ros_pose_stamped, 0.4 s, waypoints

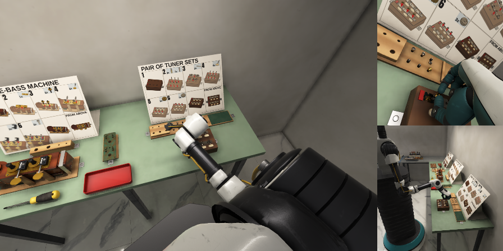R 440 -367 55, 1 -2 -100, 82 -58 2, 0, tips 18 35 106, 19 54 108, 7 45 65, -10 41 58, -21 41 53. Base. Head -38 52. Camera 50 -51 747, 49 -38 -78, -62 -79 0
pose: {position: {x: 0.4402, y: -0.3674, z: 0.0555}, orientation: {x: 0.888, y: 0.460, z: 0.000, w: 0.009}}
gripper: {position: 0.0000}
thumb: {thumb_x: 0.0176, thumb_y: 0.0345, thumb_z: 0.1063}
index: {index_x: 0.0187, index_y: 0.0542, index_z: 0.1083}
middle: {middle_x: 0.0067, middle_y: 0.0449, middle_z: 0.0651}
ring: {ring_x: -0.0098, ring_y: 0.0409, ring_z: 0.0583}
little: {little_x: -0.0213, little_y: 0.0407, little_z: 0.0528}
base: {forward: 0.0000, left: 0.0000, turn_left: 0.000}
head: {pan: -0.666, tilt: 0.899}

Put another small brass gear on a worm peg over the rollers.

pose: {position: {x: 0.3744, y: -0.3736, z: 0.0536}, orientation: {x: 0.833, y: 0.553, z: 0.001, w: -0.001}}
thumb: {thumb_x: 0.0181, thumb_y: 0.0375, thumb_z: 0.1047}
index: {index_x: 0.0196, index_y: 0.0504, index_z: 0.1063}
middle: {middle_x: 0.0066, middle_y: 0.0445, middle_z: 0.0653}
ring: {ring_x: -0.0099, ring_y: 0.0414, ring_z: 0.0577}
little: {little_x: -0.0213, little_y: 0.0416, little_z: 0.0519}
base: {forward: 0.0000, left: -0.0001, turn_left: 0.000}
